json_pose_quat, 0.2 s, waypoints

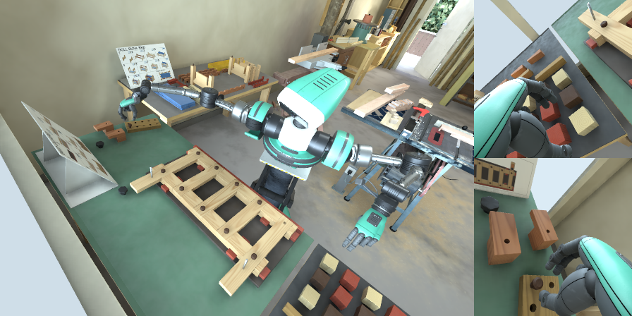R 295 -877 87, -1 0 -100, 48 -88 0, 31, tips 15 23 124, 24 69 125, 7 69 125, -10 41 66, -22 39 60. L 464 338 170, 2 1 -100, -96 28 -1, 67, tips 15 -6 124, 24 -88 125, 6 -88 125, -10 -40 66, -22 -39 60. Base. Camera 1078 53 849, -72 -24 -65, -44 89 16
{"right": {"position": [0.295, -0.877, 0.087], "rotation": [0.001, 0.968, 0.250, -0.003], "gripper": 0.031, "thumb": [0.015, 0.023, 0.124], "index": [0.024, 0.069, 0.125], "middle": [0.007, 0.069, 0.125], "ring": [-0.010, 0.041, 0.066], "little": [-0.022, 0.039, 0.060]}, "left": {"position": [0.464, 0.338, 0.170], "rotation": [0.008, -0.598, 0.801, -0.002], "gripper": 0.067, "thumb": [0.015, -0.006, 0.124], "index": [0.024, -0.088, 0.125], "middle": [0.006, -0.088, 0.125], "ring": [-0.010, -0.040, 0.066], "little": [-0.022, -0.039, 0.060]}, "base": [0.000, 0.000, 0.000]}

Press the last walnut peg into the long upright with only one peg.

{"right": {"position": [0.296, -0.879, 0.081], "rotation": [0.004, 0.968, 0.250, -0.005], "gripper": 0.030, "thumb": [0.016, 0.024, 0.124], "ring": [-0.010, 0.041, 0.065], "little": [-0.021, 0.040, 0.059]}, "left": {"position": [0.464, 0.338, 0.171], "rotation": [0.008, -0.600, 0.800, -0.002], "little": [-0.021, -0.039, 0.060]}}
